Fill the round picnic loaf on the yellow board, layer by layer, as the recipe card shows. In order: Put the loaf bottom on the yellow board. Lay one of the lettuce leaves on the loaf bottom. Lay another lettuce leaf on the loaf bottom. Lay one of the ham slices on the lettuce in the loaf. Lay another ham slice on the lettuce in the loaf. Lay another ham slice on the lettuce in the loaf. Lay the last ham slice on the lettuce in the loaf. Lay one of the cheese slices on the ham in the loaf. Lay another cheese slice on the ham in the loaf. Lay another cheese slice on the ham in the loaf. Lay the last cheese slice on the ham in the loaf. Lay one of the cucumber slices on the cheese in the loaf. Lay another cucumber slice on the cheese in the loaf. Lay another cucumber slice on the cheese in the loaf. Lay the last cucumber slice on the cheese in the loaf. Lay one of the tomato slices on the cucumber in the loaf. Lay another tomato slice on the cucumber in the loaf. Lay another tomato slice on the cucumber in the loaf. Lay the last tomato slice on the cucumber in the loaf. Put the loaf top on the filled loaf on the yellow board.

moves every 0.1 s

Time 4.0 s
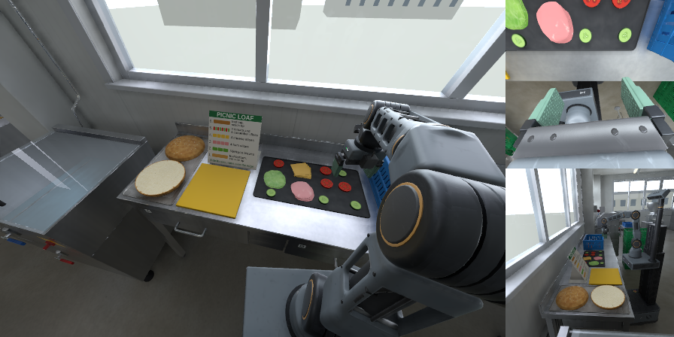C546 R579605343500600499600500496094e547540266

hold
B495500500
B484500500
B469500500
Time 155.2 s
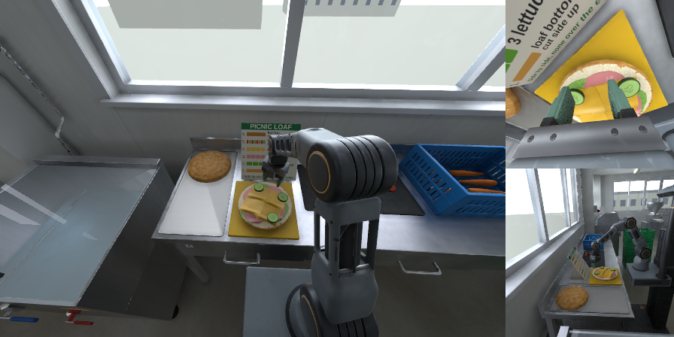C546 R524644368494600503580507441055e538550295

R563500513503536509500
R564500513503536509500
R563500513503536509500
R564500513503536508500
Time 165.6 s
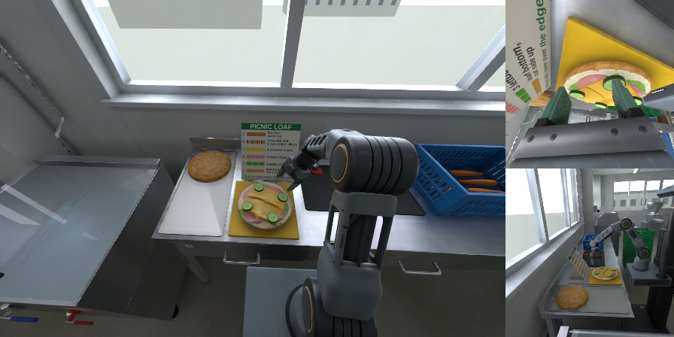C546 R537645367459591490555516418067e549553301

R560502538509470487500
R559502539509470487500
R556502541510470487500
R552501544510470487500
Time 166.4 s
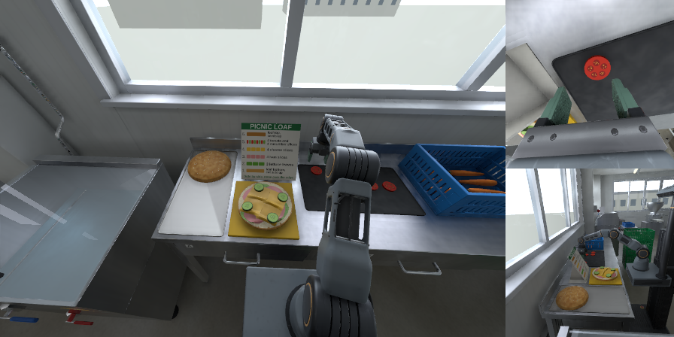C546 R579645402498600498599501486067e560578322

R510500508502494497500
hold
hold
hold
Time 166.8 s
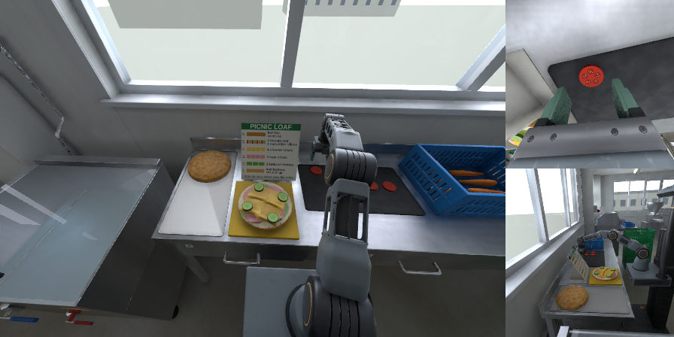C546 R581645404501600499600499492067e560580324

R500513497
R501526494
R502532494
R501532494
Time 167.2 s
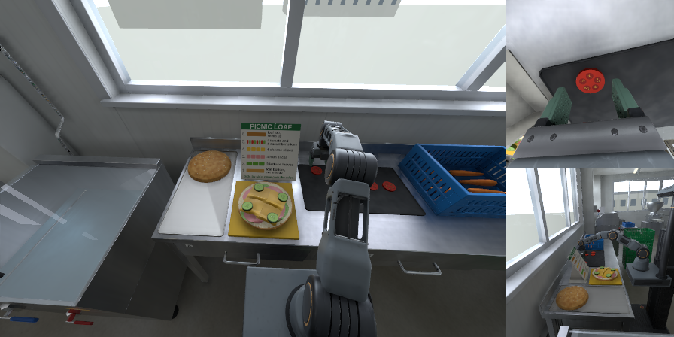C546 R582655402501600499600499492067e561580324

R500528496
R500522499
R501512500
hold
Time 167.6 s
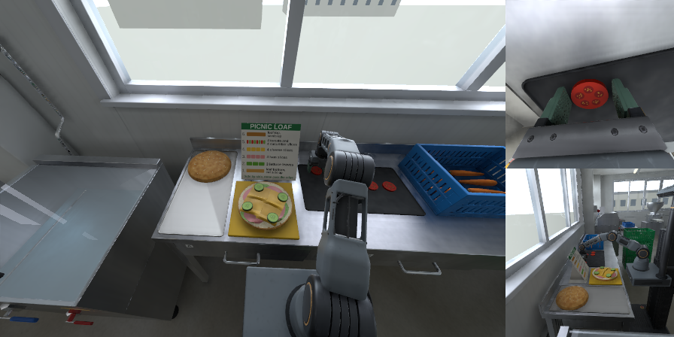C546 R582664401501600499600499492068e561583325

hold
R500502500500500500483
hold
hold
hold
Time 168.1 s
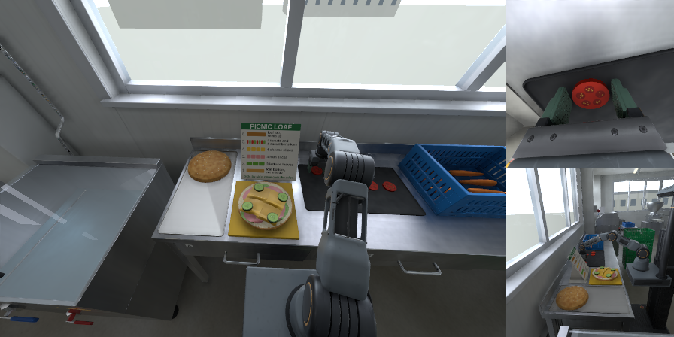C546 R582664401500600500600500491060e562583325

hold
hold
hold
hold
R500490499
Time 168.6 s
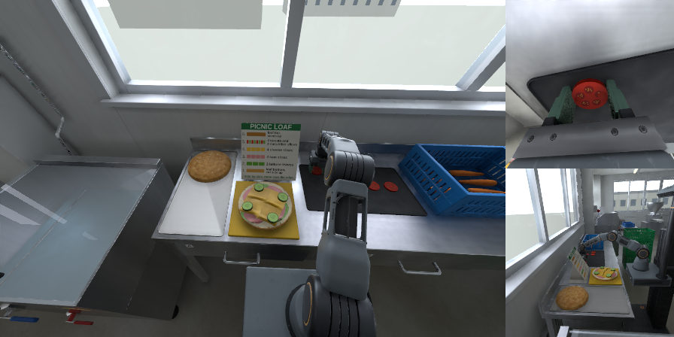C546 R582664401500600499600500491052e562583325

R498478497
R490465491
R481460484500498500500
R471466475500494500500
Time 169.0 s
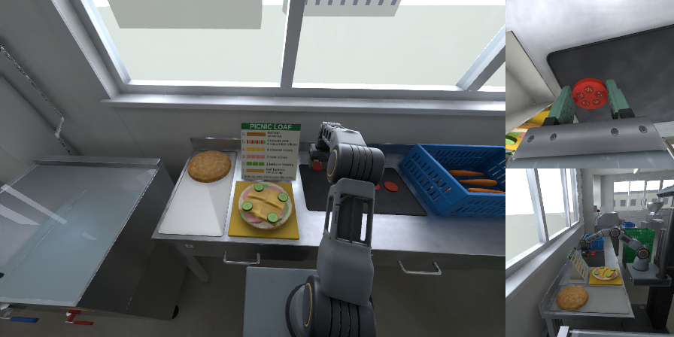C546 R576649396501600500600499494052e558573319

R463478467500489500500
R457489461500486500500
R454496458499484500500
R453500458499483500500
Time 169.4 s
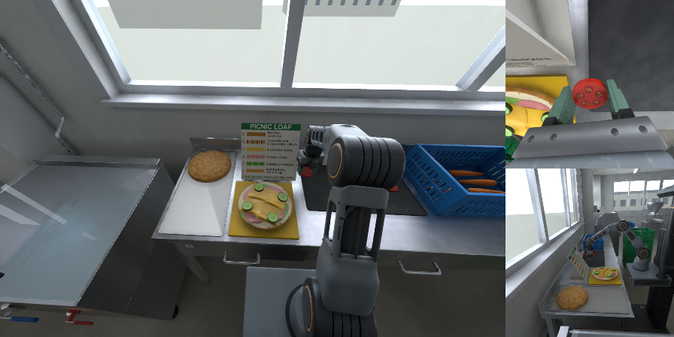C546 R557645379501600500599499516052e550557305

R452500458499482500500
R452500457499482500500
R452500457499483501500
R452500458499483501500
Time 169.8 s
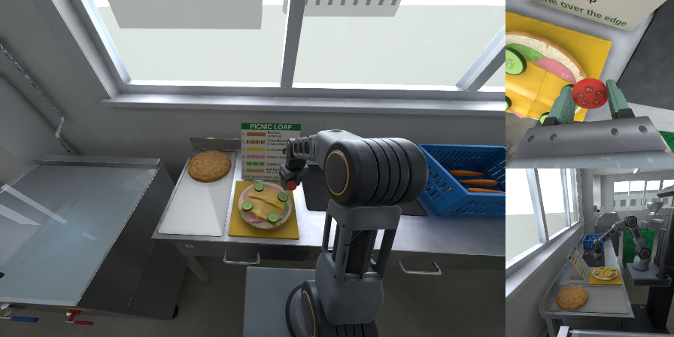C546 R536645360501600500591499541051e542548291

R452500458500482500500
R452500458500482500500
R453500458499483501500
R456500461499484501500
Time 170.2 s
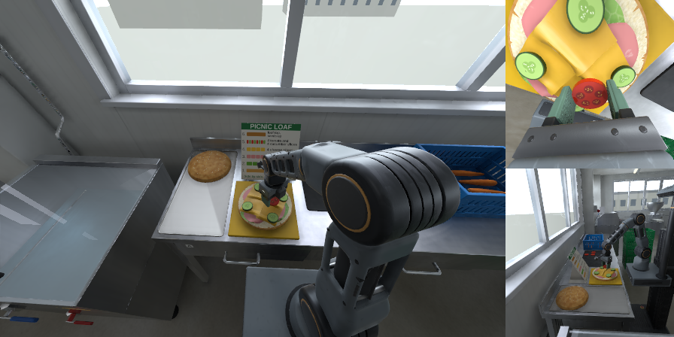C546 R516645341501600501578499563051e537543279

R460502465499486501500
R471507475500490501500
R482513485500493500500
R491517493
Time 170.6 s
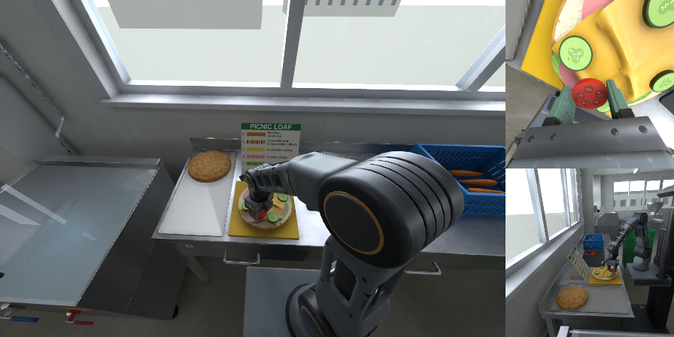C546 R505648332501600501568498573051e535542274

R496517497499499501500
R500510499
R501503500
R500500500
hold
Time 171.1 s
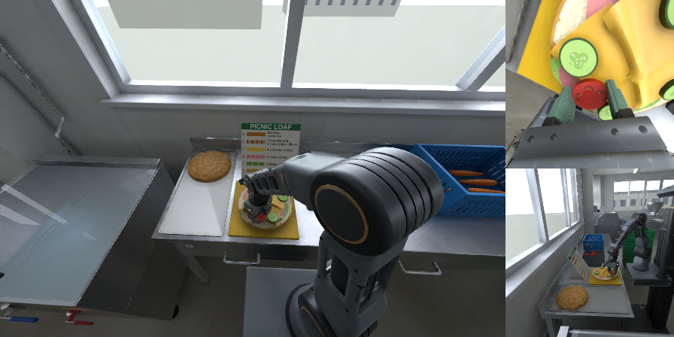C546 R505652331500600500568500573051e533543277

R500500500500500500511
hold
hold
hold
hold
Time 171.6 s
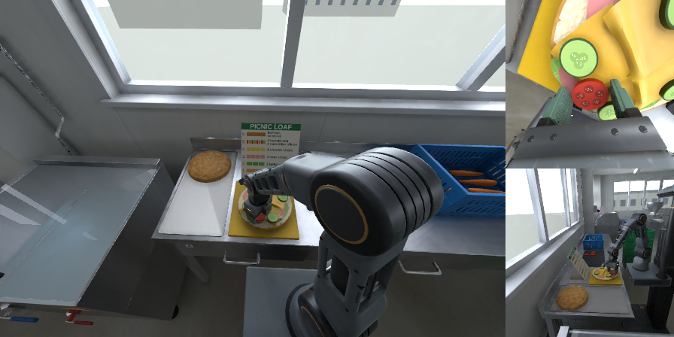C546 R505652331500600500568500573062e533543277

hold
hold
hold
R502488501
R508478503500501500504
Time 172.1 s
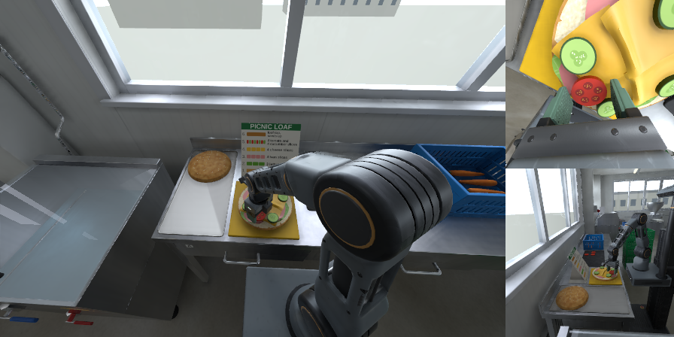C546 R506649332500600500568500573062e534543276

R528483509500508500500
R548494516500515500500
R559500520500520500500
R562500520500523499500
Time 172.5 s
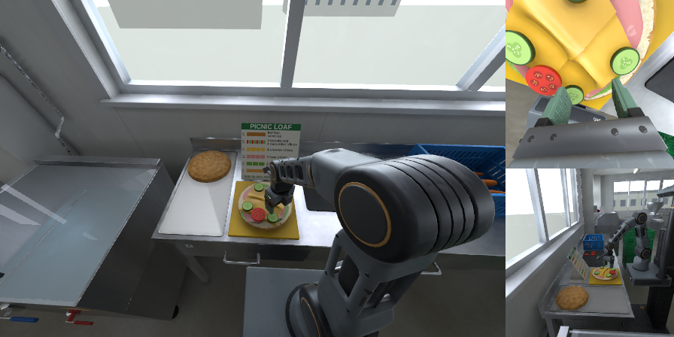C546 R527646339500600500584500555066e539542274

R562500520500525499500
R563501521500525499500
R564501521500525499500
R563500520500525499500
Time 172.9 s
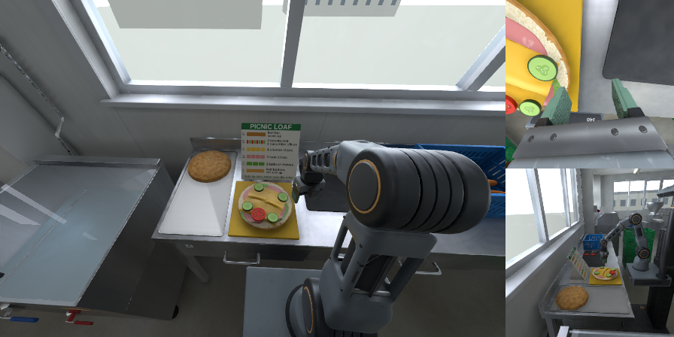C546 R554646348500600500598500520066e545543280

R562500521500525499500
R562501521500525499500
R563501521501524499500
R564500520501524499500
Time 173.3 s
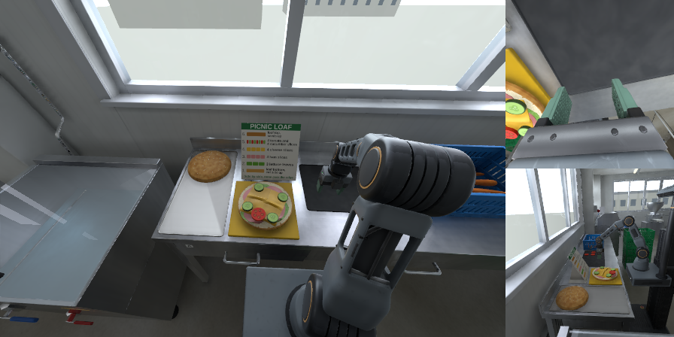C546 R581646357500600500599500483066e555548290

R563500521500525500500
R562501521500525500500
R562501521500525499500
R563501521500525499500
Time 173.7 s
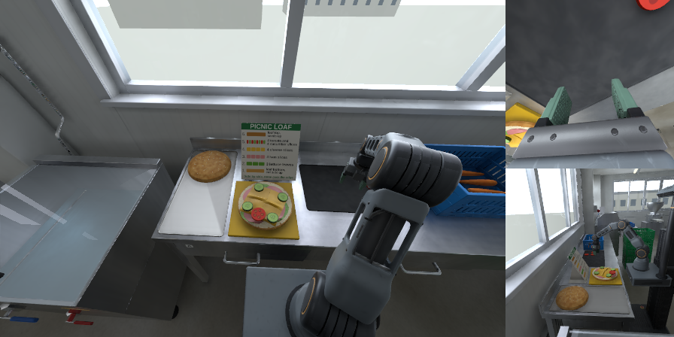C546 R608646366500600499585500448066e568557300

R563501521500525499500
R563501521501524499500
R558501520501523499500
R552501518500521499500
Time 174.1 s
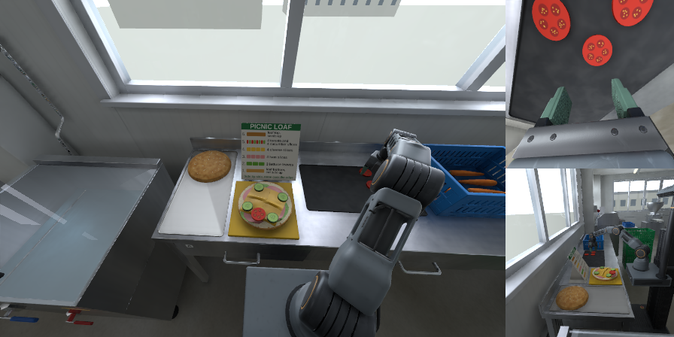C546 R634646375500600499562499421066e582574309

R539502514500516500500
R525502509501510500500
R512501504501505499500
hold
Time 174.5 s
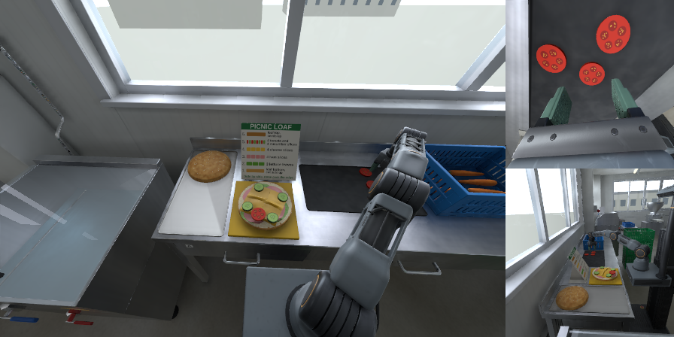C546 R644646378500600499551500414066e590589313

hold
hold
hold
R499512498
R498525496
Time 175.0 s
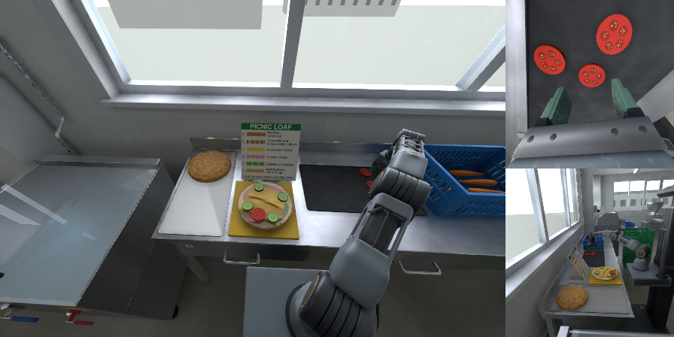C546 R643650378500600499551499414066e590589313

R497531496
R497531497
R498527498
R500521499
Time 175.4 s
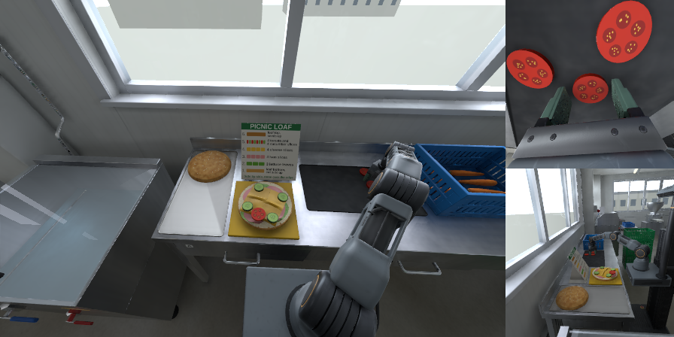C546 R642662376500600499551499414066e590590313

R500512499
hold
hold
R500501500499500500484
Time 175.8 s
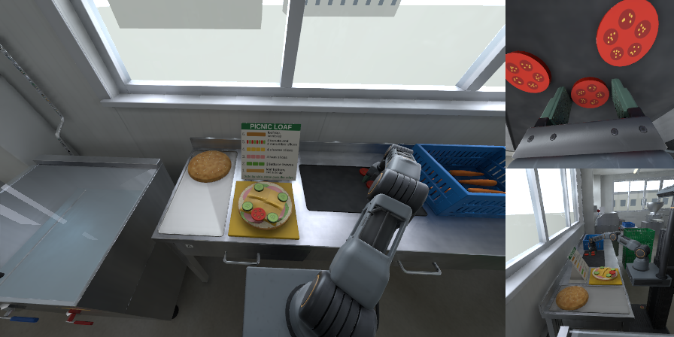C546 R643664376500600500551500414067e591591314

hold
hold
hold
hold
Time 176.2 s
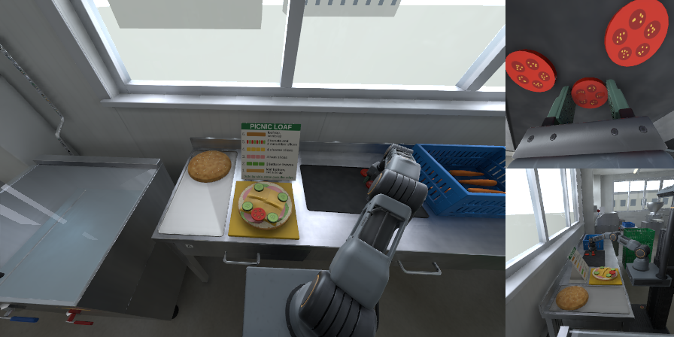C546 R643664376500600499551500414052e591591314

hold
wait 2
R499490499
R496477498
R487464496
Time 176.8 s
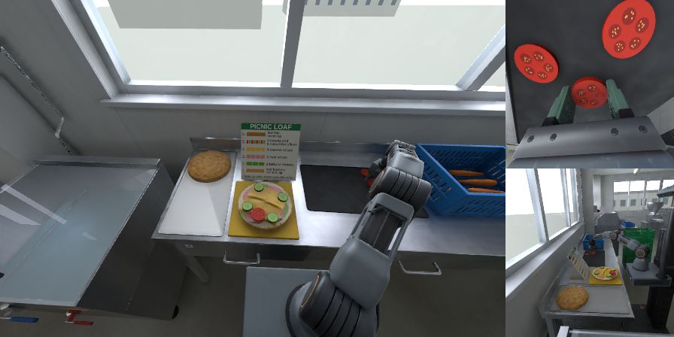C546 R641657376500600499551499414052e589588313

R476459493500499500500
R462466488500495500500
R450479484500492500500
R442490482500490500500
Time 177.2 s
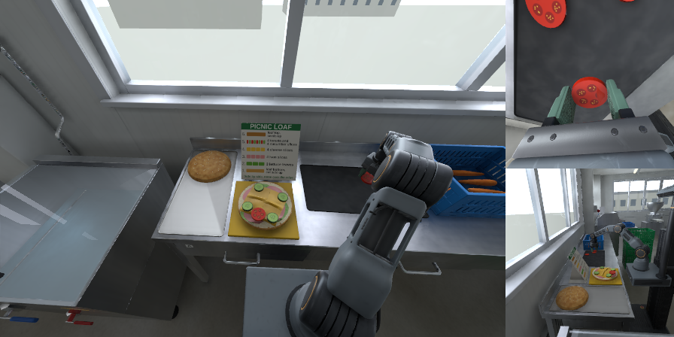C546 R623645370501600500558500419052e579568306

R439497481499489500500
R438500480499489501500
R439500480500489501500
R438500480500488501500
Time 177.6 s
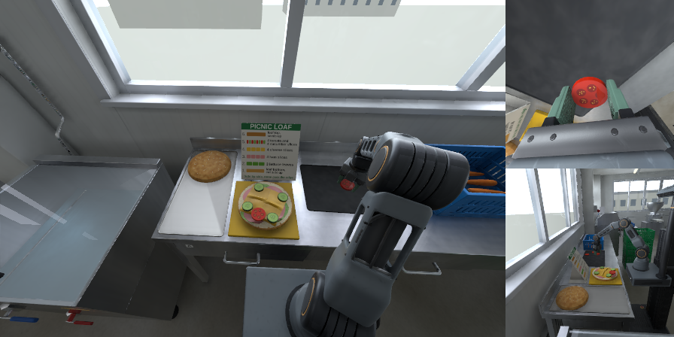C546 R596645361501600500571500429052e564554297

R438500481499488501500
R438500481499488500500
R438500481500488500500
R438500481500489501500
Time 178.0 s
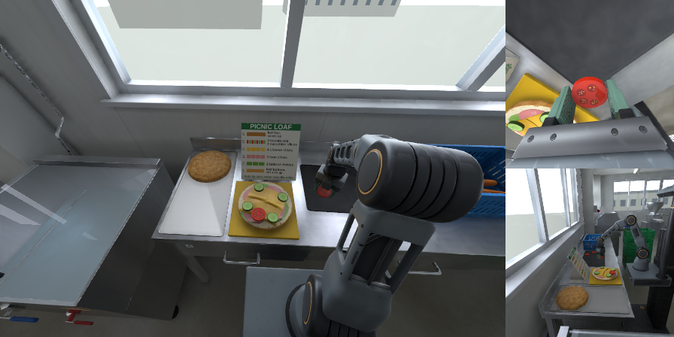C546 R569645352501600500582499443052e552546287

R438500481499489501500
R438500481499488501500
R438500481500488501500
R442500482500489501500
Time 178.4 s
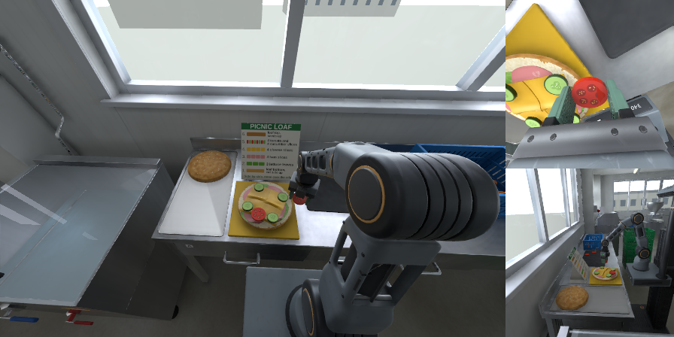C546 R543645344501600500591499458052e544543278

R447502483500490501500
R460507488500493501500
R474513493499496501500
R487517497499498501500
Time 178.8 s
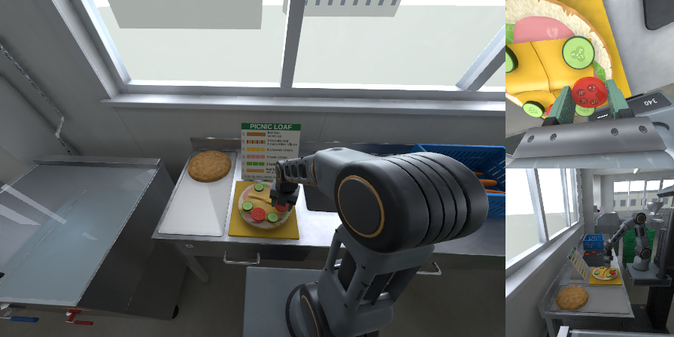C546 R528649339501600499594499467052e540542276

R496517500
R500510500
R500503500
hold
hold
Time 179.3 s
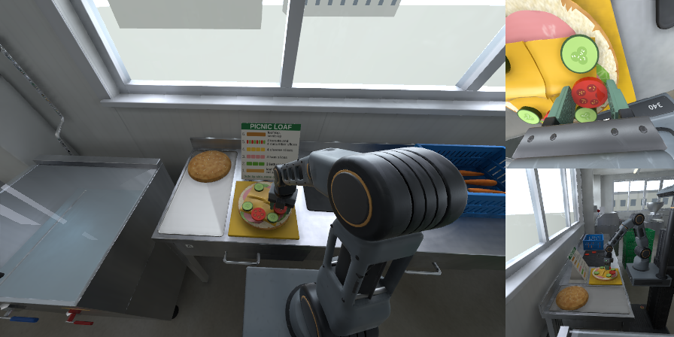C546 R527652339500600499594499467052e539543279

R500500501500500500511
hold
R500500500
hold
hold
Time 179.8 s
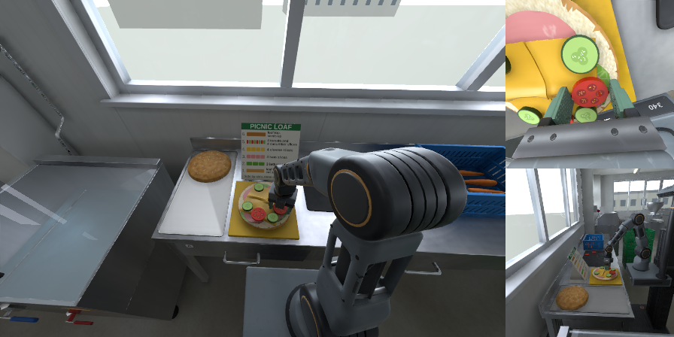C546 R527652339500600499594499467062e539543279

hold
hold
hold
R502488501
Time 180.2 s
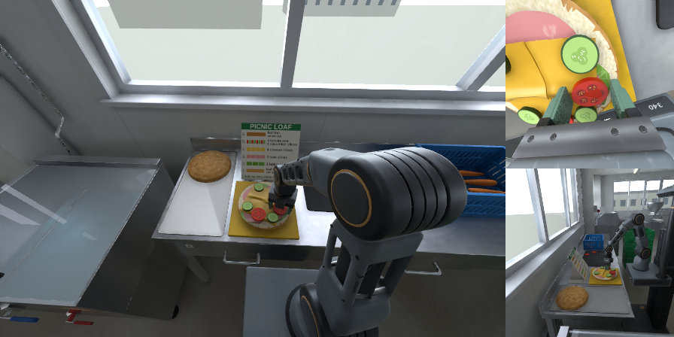C546 R527652339500600499594499467062e539543279

R507478504501500500504
R525481513502499499500
R544490525503498499500
R554497531504497499500
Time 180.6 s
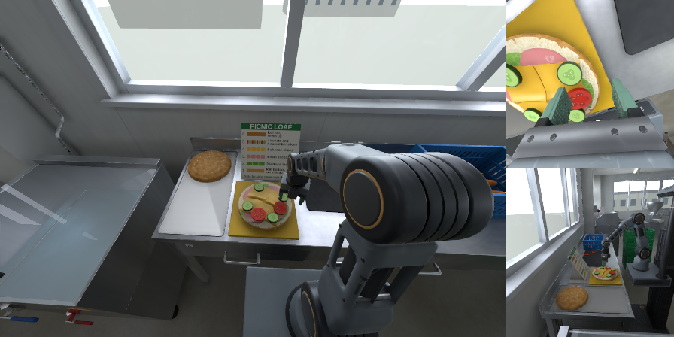C546 R541645346501600503595500469066e542542277

R557499532506496498500
R557500532506496498500
R557500532506497498500
R557500533506497498500
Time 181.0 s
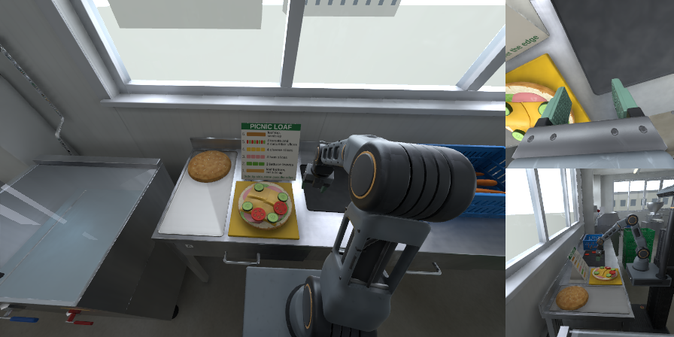C546 R565645361502599512597501474066e549545286

R557500532507496498500
R557501532507496498500
R557500532506497498500
R557500533506497498500
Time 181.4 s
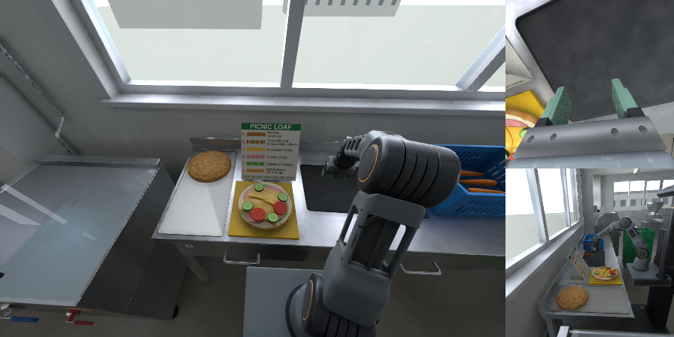C546 R590644375503598521598502480066e559552296

R557500533507496498500
R557500533507496498500
R557500532506497498500
R557500533506497498500
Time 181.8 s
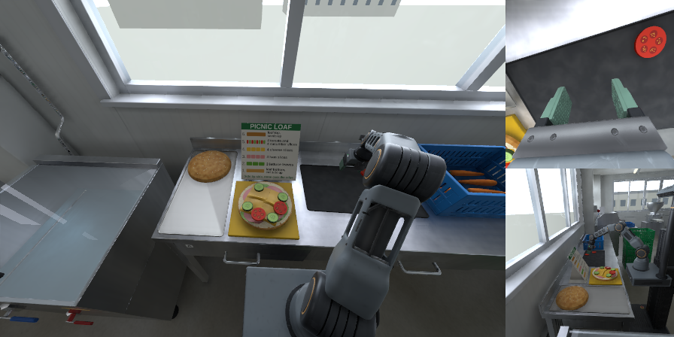C546 R612644387503596529599501484066e571563305

R556500533507497498500
R551500529506497498500
R546500527506497498500
R538501523505498498500
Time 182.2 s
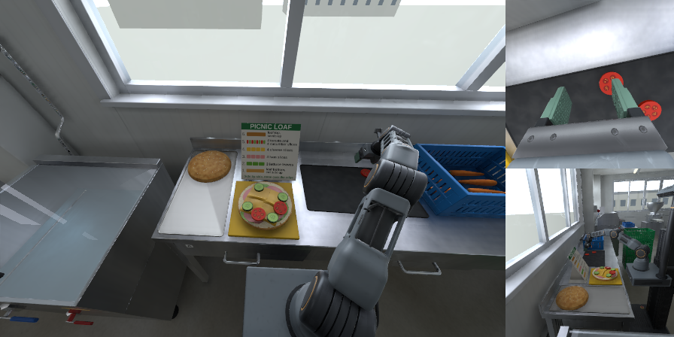C546 R636644402504593538599500490066e584582314

R528501517504498499500
R516500510
hold
hold
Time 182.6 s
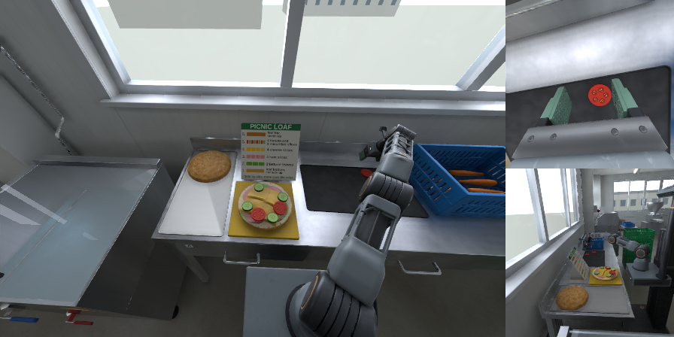C546 R642644405504592540600500491066e589597317

hold
R501503500
R504513496
R506524491
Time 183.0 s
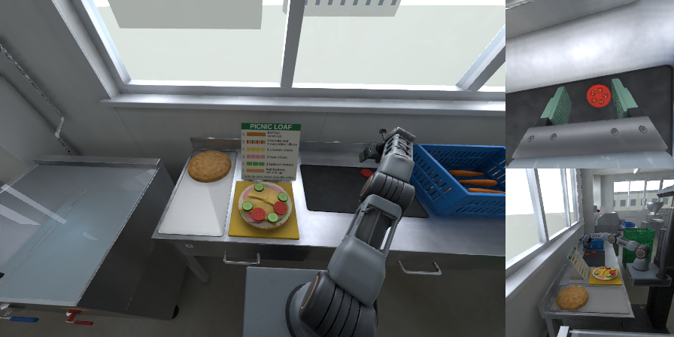C546 R643648404504592540600500491066e589597317

R507529490
R506531491
R503528494
R501522497
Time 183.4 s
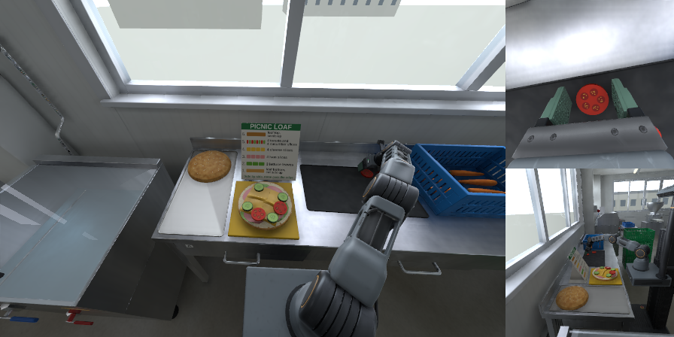C546 R645661401504591540600500491066e591597316

R500512500
hold
hold
R500502500500500499484
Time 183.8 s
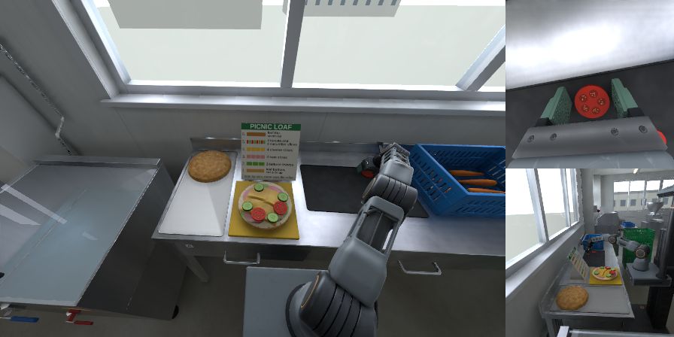C546 R645662401504591540600500491067e591598316

hold
hold
hold
hold
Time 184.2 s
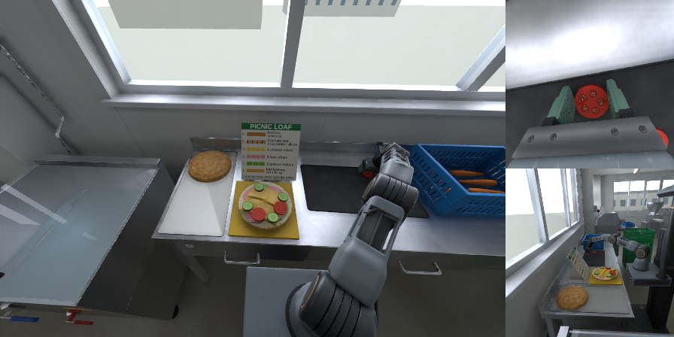C546 R645662401504591540600500491052e591598316

hold
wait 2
R501491500
R498479499
R488465497500500500500
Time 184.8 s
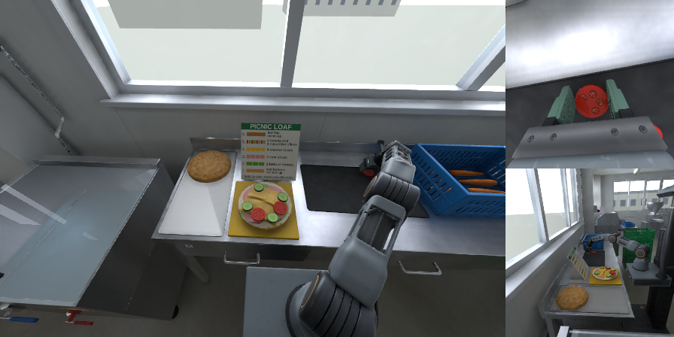C546 R645659400504591540600500491051e590595315

R476459494500499500500
R463465490500496500500
R451477487500492500500
R443490485500490500500
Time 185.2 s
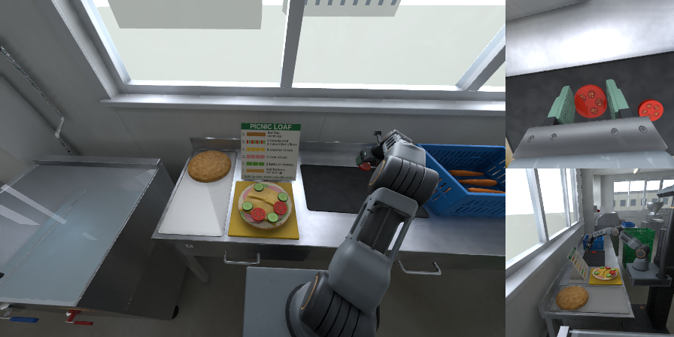C546 R632644397503591541600499495051e581574310

R439497483499488500500
R438500483499487500500
R438500483500487501500
R437501483500488501500
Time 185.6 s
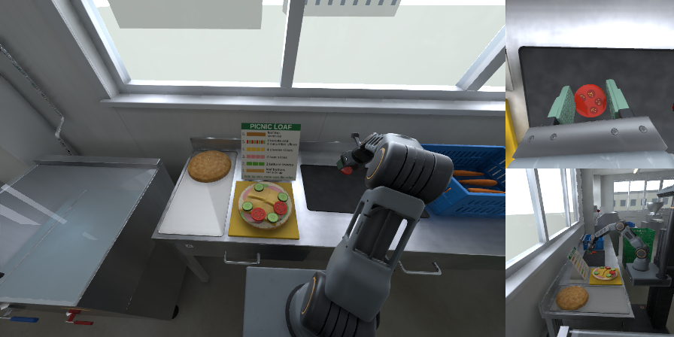C546 R606643389496591541599499513051e568559302

R437501483499488500500
R438500483499487500500
R438500483499487501500
R438500483500488501500
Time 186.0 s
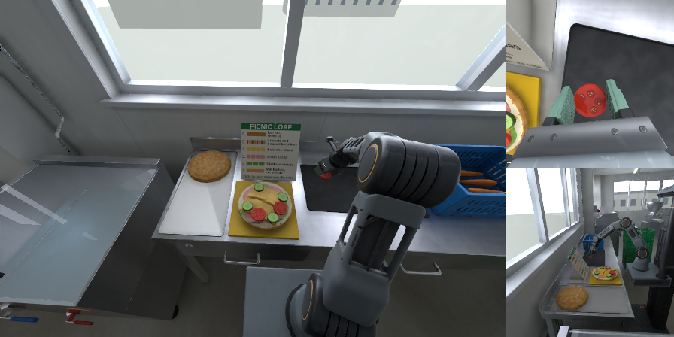C546 R575643380487591538594499533051e557551295

R439500483500488501500
R438500483499487501500
R438501483499487500500
R438501483500487500500
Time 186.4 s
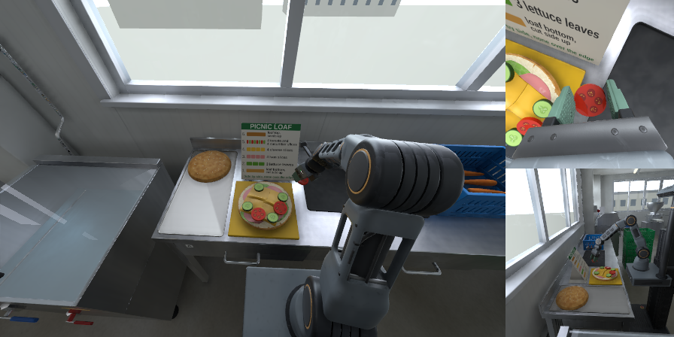C546 R548643372481592535587499550051e548546288

R439500484500488501500
R441500484500488501500
R448501486500489501500
R462506490499492501500
